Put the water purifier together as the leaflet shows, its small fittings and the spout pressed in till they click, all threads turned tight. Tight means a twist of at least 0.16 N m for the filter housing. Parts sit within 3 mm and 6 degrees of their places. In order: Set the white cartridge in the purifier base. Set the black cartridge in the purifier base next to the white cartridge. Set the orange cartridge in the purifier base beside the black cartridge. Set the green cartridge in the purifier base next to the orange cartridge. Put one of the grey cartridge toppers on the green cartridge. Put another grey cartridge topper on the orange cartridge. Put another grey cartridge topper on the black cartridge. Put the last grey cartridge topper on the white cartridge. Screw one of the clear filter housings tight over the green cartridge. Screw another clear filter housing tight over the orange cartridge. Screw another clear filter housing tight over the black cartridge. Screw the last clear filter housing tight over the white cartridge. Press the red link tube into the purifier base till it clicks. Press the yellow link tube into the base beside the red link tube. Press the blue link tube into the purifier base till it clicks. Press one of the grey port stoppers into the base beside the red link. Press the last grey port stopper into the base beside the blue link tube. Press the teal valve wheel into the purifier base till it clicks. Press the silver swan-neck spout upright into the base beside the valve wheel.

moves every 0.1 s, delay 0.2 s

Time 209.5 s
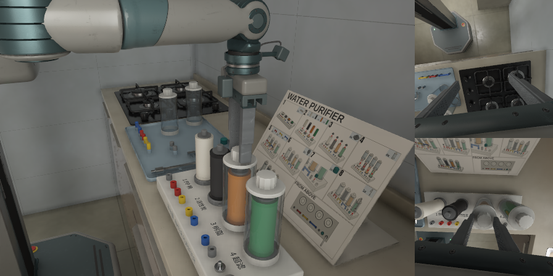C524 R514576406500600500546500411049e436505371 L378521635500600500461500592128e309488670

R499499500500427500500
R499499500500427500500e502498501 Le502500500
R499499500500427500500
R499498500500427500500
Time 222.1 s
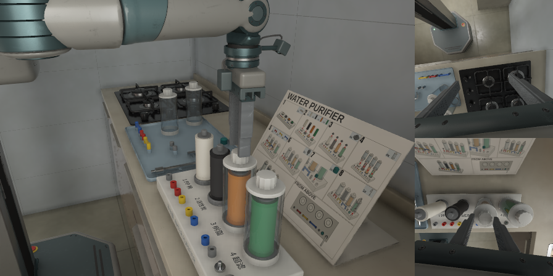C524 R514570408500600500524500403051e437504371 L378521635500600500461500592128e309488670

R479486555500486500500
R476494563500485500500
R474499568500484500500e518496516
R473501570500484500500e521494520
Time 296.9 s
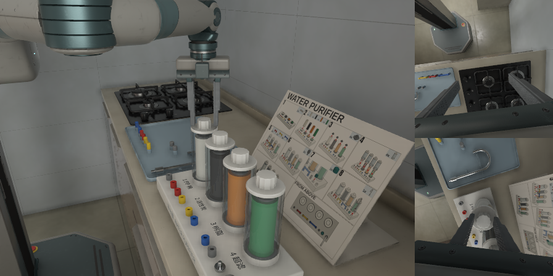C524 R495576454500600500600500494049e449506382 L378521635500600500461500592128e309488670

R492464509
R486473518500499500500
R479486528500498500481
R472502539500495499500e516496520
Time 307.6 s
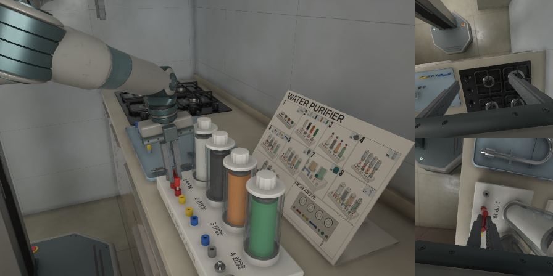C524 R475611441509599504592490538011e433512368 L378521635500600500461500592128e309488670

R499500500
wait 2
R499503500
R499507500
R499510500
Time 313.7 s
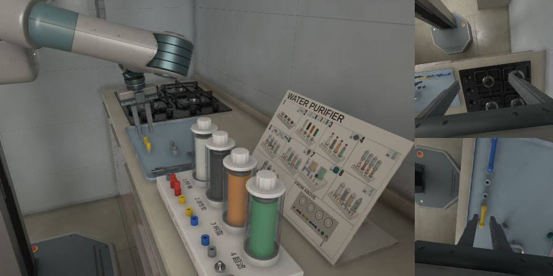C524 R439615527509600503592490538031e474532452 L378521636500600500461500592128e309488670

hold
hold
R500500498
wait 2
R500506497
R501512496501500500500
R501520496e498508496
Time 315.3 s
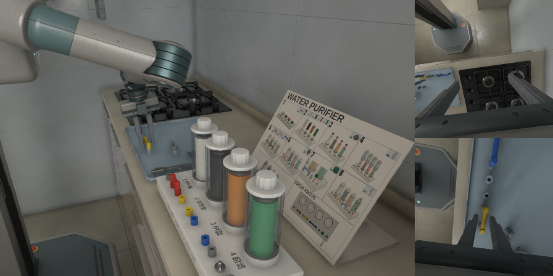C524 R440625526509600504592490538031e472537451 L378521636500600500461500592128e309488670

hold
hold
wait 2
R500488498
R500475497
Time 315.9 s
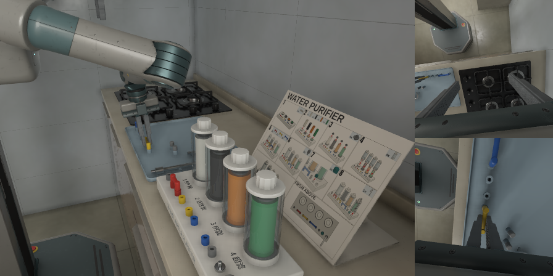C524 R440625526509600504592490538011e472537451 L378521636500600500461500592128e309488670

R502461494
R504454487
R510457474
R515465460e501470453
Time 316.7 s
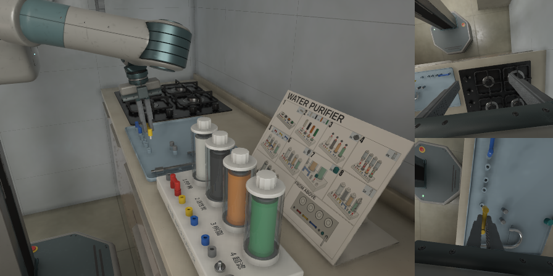C524 R447606511509599504592490538011e473522431 L378521636500600500461500592128e309488670

R527487431
R527487431
R527487431
R527487431
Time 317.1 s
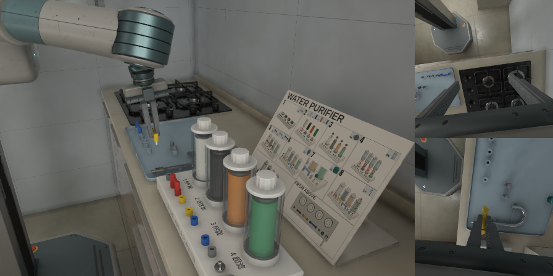C524 R455601489509600504592490538011e464515405 L378521636500600500461500592128e309488670

R527488431e452484435
R527488431
R527487431
R527487431
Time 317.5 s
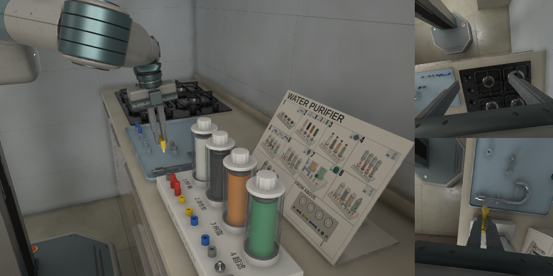C524 R465597465509600504592490538011e449510382 L378521635500600500461500592128e309488670

R527487432
R527487432
R527488432
R526489433
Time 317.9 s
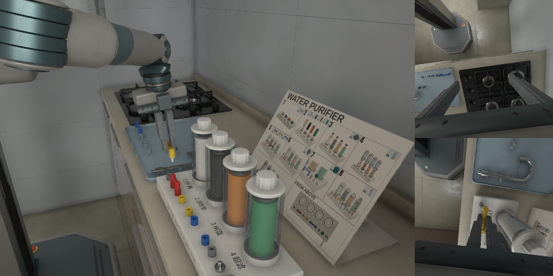C524 R473594446509600505592490538011e432508368 L378521635500600500461500592128e309488670

R523496440
R519505450
R513520465
R508533478
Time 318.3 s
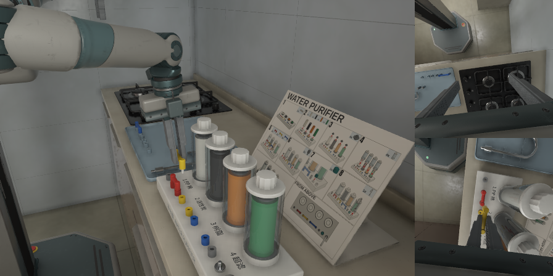C524 R481592426509600505592490538011e421508360 L378521635500600500461500592128e309488670

R504538488
R501534494
R500522498
hold
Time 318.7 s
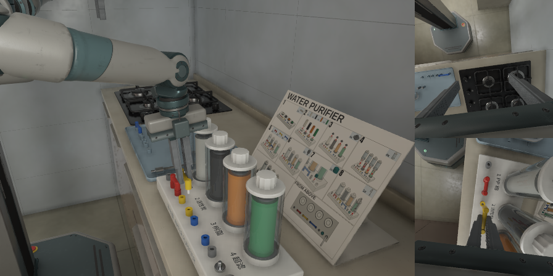C524 R484603421509600504592490538011e421509360 L379521635500600500461500592128e309488670

R499503500
hold
hold
hold
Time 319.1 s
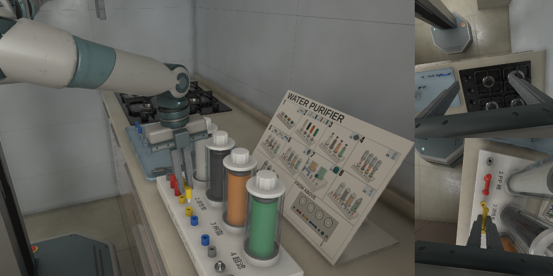C524 R484606420509600504592490538011e421510361 L378521635500600500461500592128e309488670

hold
hold
R498499501
hold
hold
R499499501
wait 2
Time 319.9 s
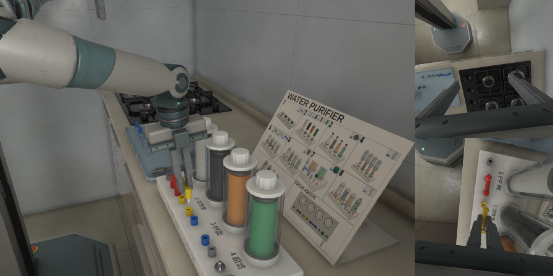C524 R483606421509600504592490538011e421510361 L378521635500600500461500592128e309488670

hold
R499502500
R498506500
R498509500
R499510500
R499508500
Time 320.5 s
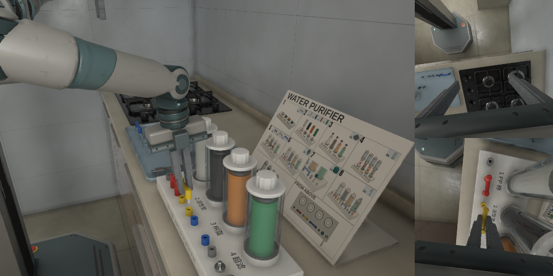C524 R483608421509600504592490538011e422510361 L378521635500600500461500592128e309488670

R499507499
R499505499
R499505500
R499504500
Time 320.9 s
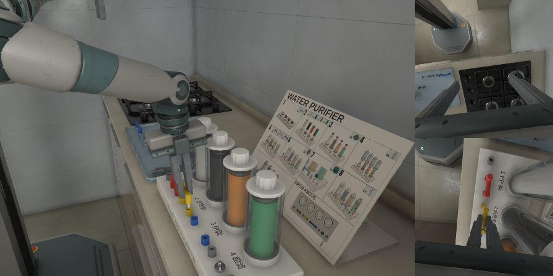C524 R483610421509600504592490538011e423510361 L378521635500600500461500592128e309488670

R499504500
R499503500
hold
hold
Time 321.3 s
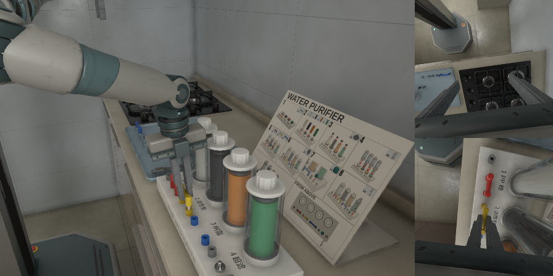C524 R483612421509600504592490538011e423511362 L378521635500600500461500592128e309488670

hold
R499503500
R499506500
R499510500
R499512500
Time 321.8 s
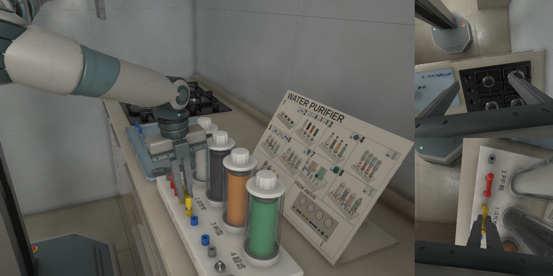C524 R483613421509600504592490538011e423511362 L378521635500600500461500592128e309488670

R499513500
R499514500
R499515500
hold
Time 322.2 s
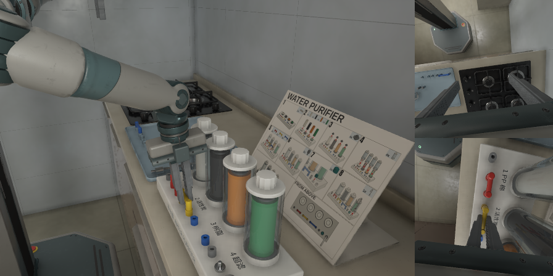C524 R483614421510599504592489538011e424511362 L378521636500600500462500592128e309488670

hold
hold
R499510500
R499505500
R499501500
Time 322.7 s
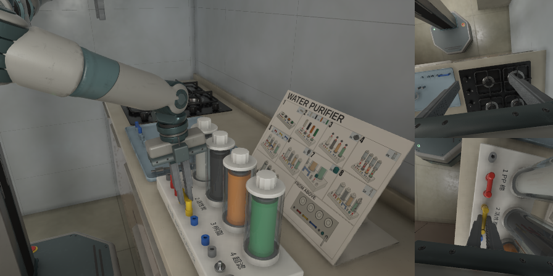C524 R483614421510599504592489538011e424511362 L378521636500600500461500592128e309488670

R499496500
hold
hold
hold
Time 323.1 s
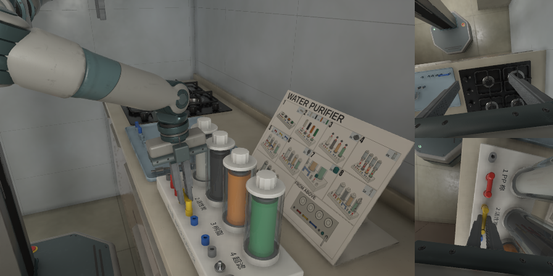C524 R483614421509600504592490538011e424511362 L379521635500600500461500592128e309488670

hold
hold
hold
R499495500500499500514
hold
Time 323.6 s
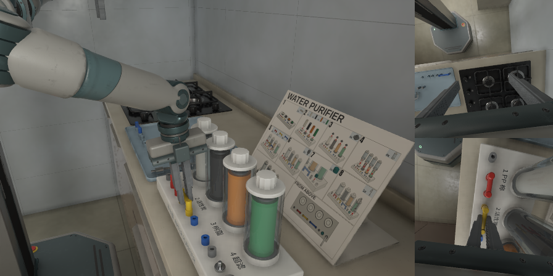C524 R483614421509600504592490538011e424511362 L379521635500600500461500592128e309488670

hold
hold
R499500500
hold
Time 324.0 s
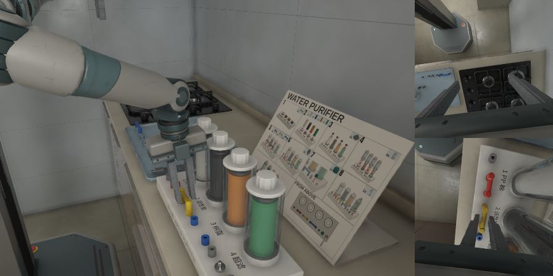C524 R483613421509600504592490539025e424511362 L379521635500600500461500592128e309488670

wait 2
R499488501
R498477502
R497464506
R493460512500501500506
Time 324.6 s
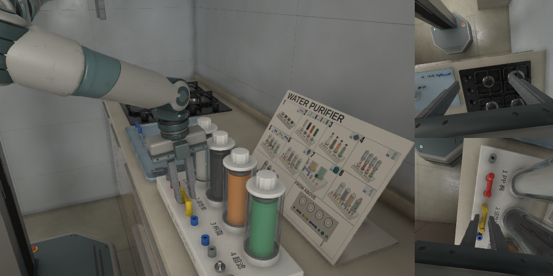C524 R483611421509600504592490539025e423511362 L379521635500600500461500592128e309488670

R488466525
R483476539
R478488553e527498516 Le500500500
R475495561
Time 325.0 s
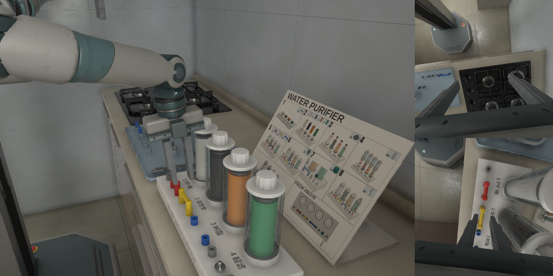C524 R480600430509599504592490538031e423509361 L378521635500600500461500592128e309488670

R473499566
R471500567
R470501568
R470501568e551505547
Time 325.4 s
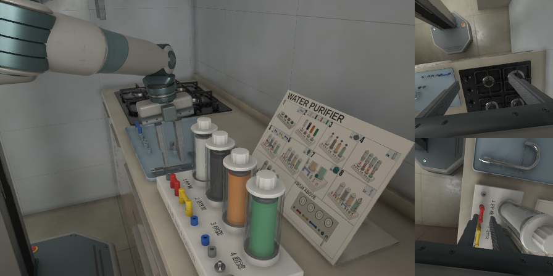C524 R473599448509600503592490538031e435510370 L379521635500600500461500592128e309488670

R471501568e552504552
R471502568
R471502568
R471502568
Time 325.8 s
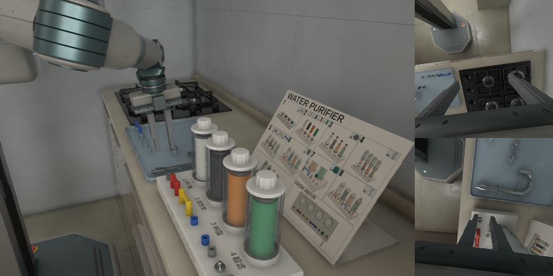C524 R464600469509600503592490538031e451511385 L378521635500600500461500592128e309488670

R470501568e544510572
R470501568e540510578
R471501568501500500500e535509581
R471502567
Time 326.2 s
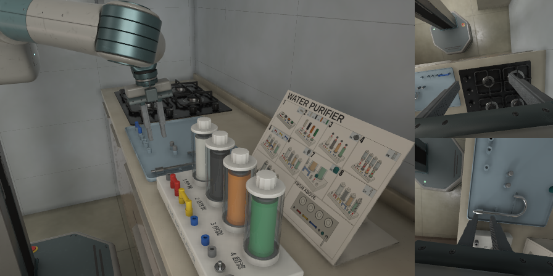C524 R454601494509600503592490538031e466515408 L378521636500600500461500592128e309488670

R471502567
R471501567
R471501568
R471501568e506510585
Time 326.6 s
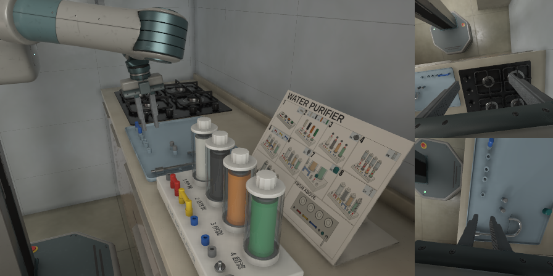C524 R445601515509600503592490538031e474519435 L378521636500600500461500592128e309488670

R470502567e501509583
R471501567e496507581
R471501567
R472501566
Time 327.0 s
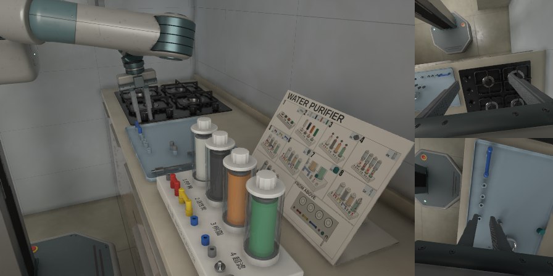C524 R436602537509600503592490538031e476522462 L378521636500600500461500592128e309488670

R472503564
R474507560
R478516550
R484525537
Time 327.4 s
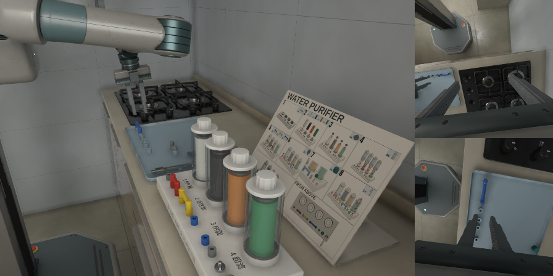C524 R428603556509600503592490538031e471525485 L378521636500600500461500592128e309488670

R490530522
R494529511
R497520504
hold
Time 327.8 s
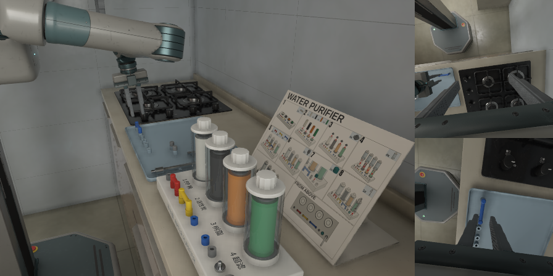C524 R424612566509600503592490538031e466531494 L378521636500600500461500592128e309488670

hold
hold
hold
hold
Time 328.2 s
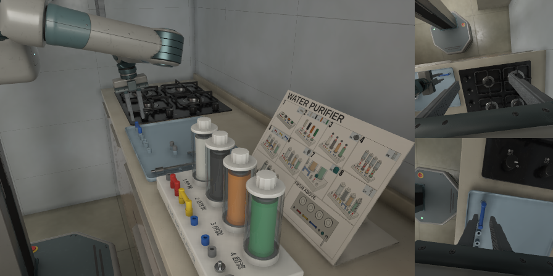C524 R424615566509600504592490538031e465533495 L378521636500600500461500592128e309488670

hold
hold
R500500497
hold
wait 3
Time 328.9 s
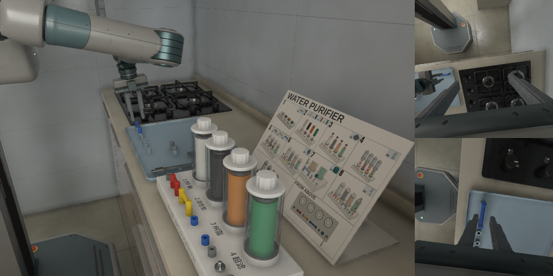C524 R424615566509600504592490538031e466533494 L378521636500600500461500592128e309488670

R499505499500501500500
R498512499
R498520499
R499523499
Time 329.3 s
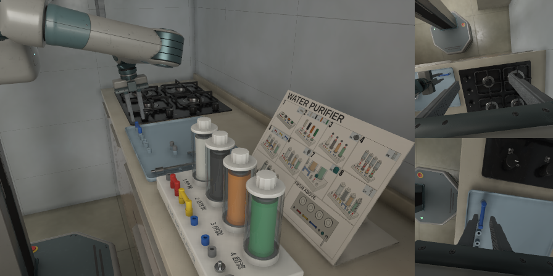C524 R424616566509600504592490537031e465534494 L378521636500600500461500592128e309488670

R499521499
R500516499
R499510499
R500505499
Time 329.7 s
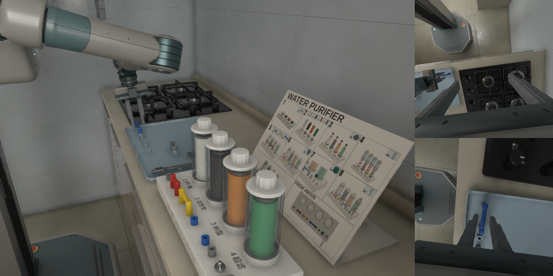C524 R424623566509600503592490537031e464538494 L378521636500600500461500592128e309488670

hold
R500500499501500500470
hold
hold
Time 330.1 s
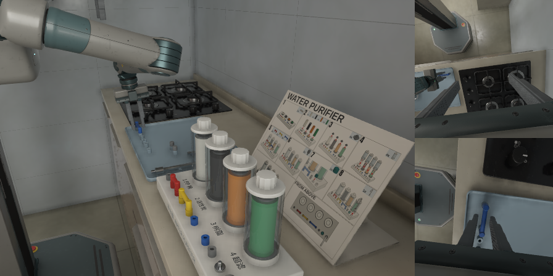C524 R424624566509600504592490537016e464539494 L378521636500600500461500592128e309488670

hold
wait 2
R499488498
R499476497e504483503
R501462494
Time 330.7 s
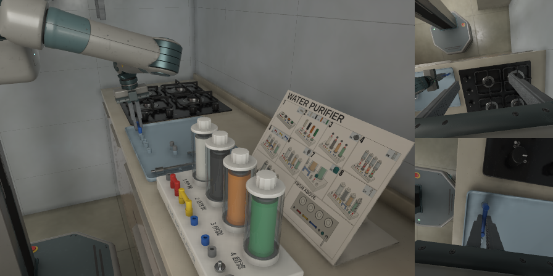C524 R424624566509600504592490537011e464539494 L378521636500600500461500592128e309488670

R504455488
R509458476
R514467462
R520478448
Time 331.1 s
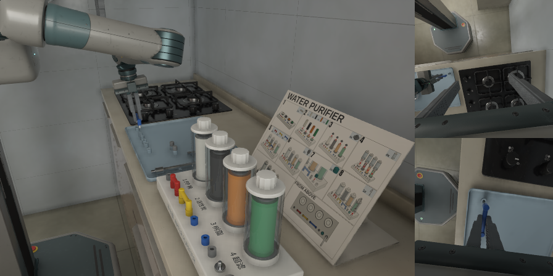C524 R425612563509599505592490537011e467531491 L378521636500600500461500592128e309488670

R524485439
R525489434499500500500
R525491432
R526491432e509485427
